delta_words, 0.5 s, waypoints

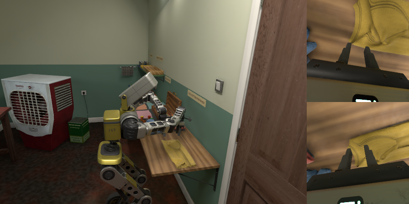R 230 740 1434, -8 100 -6, 22 -5 -98, 33. L 107 742 1420, 9 100 -3, 21 -4 -98, 36. Base. Camera 1570, 1 31 95, 100 -3 0

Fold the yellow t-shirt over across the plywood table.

R left 3 down 55 away 8 cw 1 L down 54 away 5 tipaway 0 close 3 B500500500
